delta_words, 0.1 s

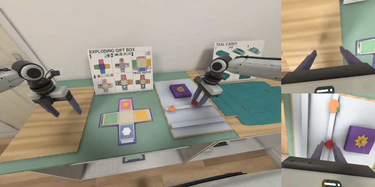R 338 460 378, 1 100 1, -14 -1 99, 40. L -385 441 294, 0 100 0, 99 0 14, 104. Base. Head -10 45. Camera 505, 0 71 71, 100 0 0

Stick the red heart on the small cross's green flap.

R left 32 up 11 near 5 ccw 6 close 3 B500500500
